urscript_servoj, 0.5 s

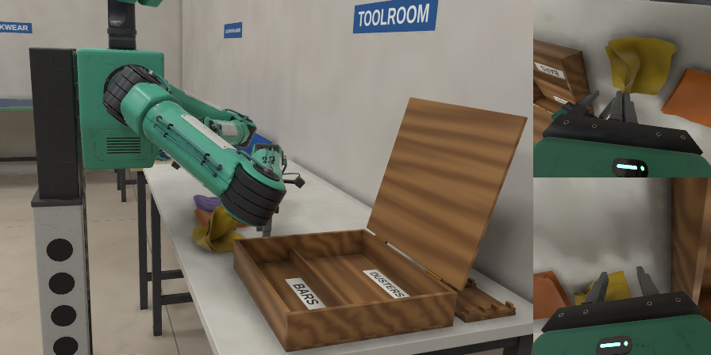R joints 52 54 -76 130 63 -87 -107, 404 -201 901, 1 7 -100, 0 -100 -7, 53. L joints 66 4 -95 128 43 -91 121, 311 -129 964, 28 -33 -90, 5 94 -32, 2. Torso joints 705. Base. Camera 34 -1453 1378, 28 93 -24, 96 -28 4
servoj([0.9157, 0.9416, -1.3224, 2.2617, 1.1062, -1.5138, -1.8732]) # right
rq_move(133) # right
servoj([1.1595, 0.0667, -1.6653, 2.2321, 0.7454, -1.5938, 2.1112]) # left
rq_move(251) # left
set_torso([0.705])
set_base([0.000, 0.000, 0.0000])

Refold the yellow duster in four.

servoj([0.8746, 0.9275, -1.3609, 2.2776, 1.0380, -1.5145, -1.8347]) # right
rq_move(183) # right
servoj([1.1593, 0.0671, -1.6653, 2.2323, 0.7447, -1.5927, 2.1110]) # left
rq_move(255) # left
